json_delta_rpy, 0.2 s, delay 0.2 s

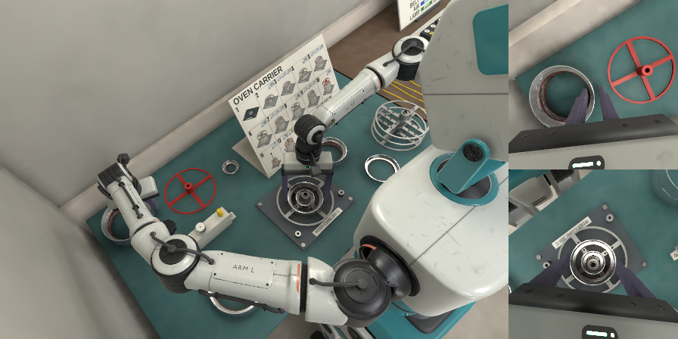R 350 67 44, -16 12 -98, 62 78 0, 108. L 622 474 43, 20 -5 -98, -25 -97 0, 27. Base. Camera 31 403 895, 49 -27 -83, -58 -81 -8

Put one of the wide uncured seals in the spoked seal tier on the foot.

{"right": {"grip": 0.95}, "left": {"grip": 0.00}}
